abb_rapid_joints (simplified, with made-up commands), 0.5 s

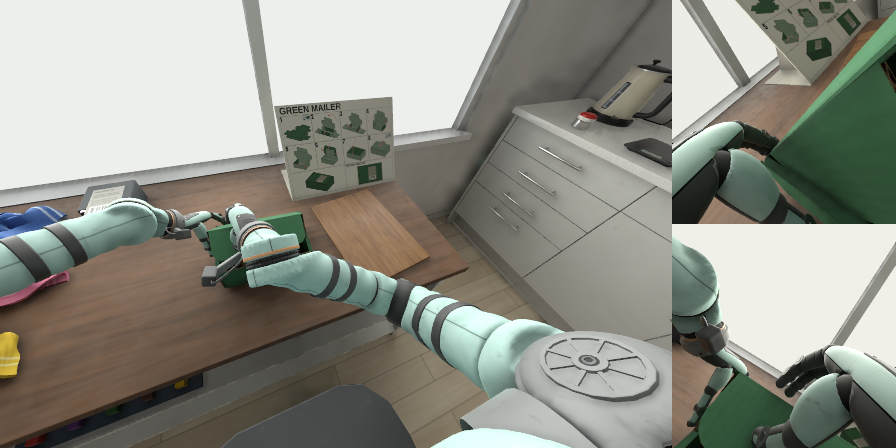R joints 46 12 -41 120 22 -103 95, 510 36 938, 42 32 -85, 90 -4 44, 43, tips 13 12 104, 18 67 106, 4 67 105. L joints 80 50 -81 79 101 -36 31, 611 94 818, -16 -30 -94, -89 46 0, 81, tips 13 9 104, 18 -87 105, 4 -87 105. Torso joints 197. Base. Head -22 39. Camera 168 -31 1314, 59 -29 -75, -36 -93 7
T_ROB_R: MoveAbsJ [46.5,12.4,-40.7,119.5,22.5,-103.4,94.9], v10, fine, tool0;
T_ROB_R: g_MoveTo 42.8;
T_ROB_R: Set_thumb [12.6,11.6,104.4];
T_ROB_R: Set_index [17.9,67.0,105.7];
T_ROB_R: Set_middle [3.5,67.0,105.3];
T_ROB_L: MoveAbsJ [79.8,49.8,-80.8,79.4,100.5,-36.1,31.2], v10, fine, tool0;
T_ROB_L: g_MoveTo 80.6;
T_ROB_L: Set_thumb [12.7,9.0,103.7];
T_ROB_L: Set_index [17.6,-87.2,104.6];
T_ROB_L: Set_middle [3.5,-87.3,105.5];
Set_torso [197.2];
Set_base [0.0,0.0,0.0];
Set_head [-21.7,38.9];

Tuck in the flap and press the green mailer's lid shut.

T_ROB_R: MoveAbsJ [45.9,13.8,-42.2,117.1,19.3,-98.7,95.3], v40, fine, tool0;
T_ROB_R: g_MoveTo 42.7;
T_ROB_R: Set_thumb [13.6,11.9,103.7];
T_ROB_R: Set_index [17.6,67.6,104.8];
T_ROB_L: MoveAbsJ [79.8,51.0,-81.4,81.7,98.6,-35.4,33.4], v20, fine, tool0;
T_ROB_L: g_MoveTo 80.2;
T_ROB_L: Set_index [17.3,-86.5,104.9];
Set_base [0.1,0.0,0.0];
